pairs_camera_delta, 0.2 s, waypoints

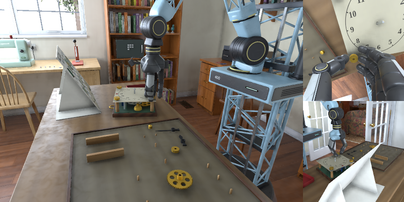R 3 -29 854, -2 93 37, 19 -36 91, 23, tips 0 -24 176, 30 20 178, 0 23 178, -30 20 178. Base. Camera 396, 2 -93 -38

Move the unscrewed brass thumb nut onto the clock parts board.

position x=+0 y=+1 z=+0 rotation rx=+0.1 ry=+0.1 rz=+0.1 grip=-15 thumb thumb_x=+0 thumb_y=+5 thumb_z=-3 index index_x=+0 index_y=-1 index_z=-1 middle middle_x=+0 middle_y=-3 middle_z=-2 ring ring_x=+0 ring_y=-1 ring_z=-1 | base forward=+0 left=+0 turn_left=+0.0
